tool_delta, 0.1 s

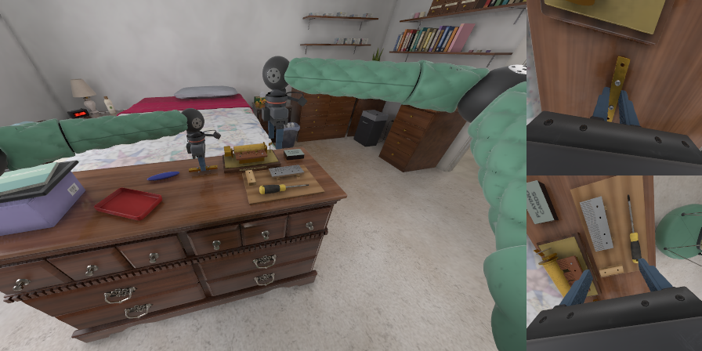R 42 268 591, 0 100 0, 24 0 -97, 82. L -270 429 663, 0 100 0, 24 0 -97, 17. Base. Head -6 35. Camera 460, 0 58 81, 100 0 0

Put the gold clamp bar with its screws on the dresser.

R500500500 L500500510500500500483
